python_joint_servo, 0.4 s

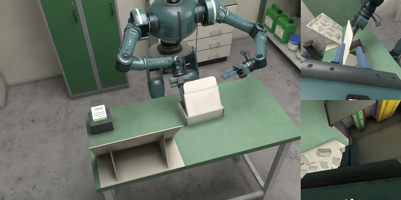R joints 86 30 -110 125 27 -87 117, 461 -85 947, 74 -3 -67, 14 98 11, 2. L joints 47 57 -51 95 141 -62 67, 460 142 1038, -1 -97 -24, -83 14 -54, 32. Torso joints 424. Base. Camera 1581 -503 2122, -70 14 -70, 26 96 -6
right.servo_j([1.493, 0.515, -1.912, 2.177, 0.468, -1.526, 2.040])
right.gripper.move(0.002)
left.servo_j([0.819, 0.989, -0.899, 1.661, 2.459, -1.077, 1.166])
left.gripper.move(0.032)
torso.move(0.424)
base.move(0.000, 0.000, 0.000)

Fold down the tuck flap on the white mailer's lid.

right.servo_j([1.492, 0.514, -1.914, 2.176, 0.462, -1.528, 2.044])
right.gripper.move(0.005)
left.servo_j([0.638, 0.852, -0.765, 1.604, 2.578, -1.074, 1.014])
left.gripper.move(0.029)
